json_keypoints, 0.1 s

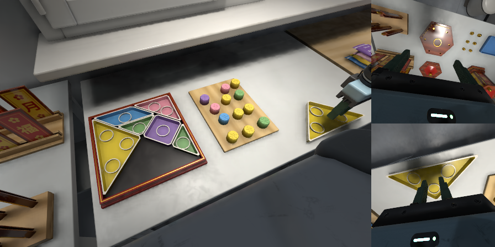R 326 -578 56, 0 0 -100, -1 100 0, 28. L 405 560 308, 0 0 -100, 0 100 0, 110. Base. Head -23 55. Camera 211 -28 455, 53 -22 -82, -39 -92 0
{"right": {"points": [326.0, -577.4, 176.3, 326.1, -601.8, 56.3, 325.5, -553.4, 56.3]}, "left": {"points": [405.0, 560.4, 427.6, 405.0, 625.3, 307.6, 405.0, 495.3, 307.7]}, "base": [0.0, 0.0, 0.000], "head": [-0.401, 0.958]}

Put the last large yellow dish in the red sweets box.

{"right": {"points": [325.5, -583.7, 163.3, 325.5, -628.1, 43.4, 325.1, -539.7, 43.2]}, "left": {"points": [405.1, 560.5, 427.6, 405.2, 625.5, 307.6, 405.1, 495.5, 307.6]}, "base": [0.1, -0.1, 0.000], "head": [-0.399, 0.958]}
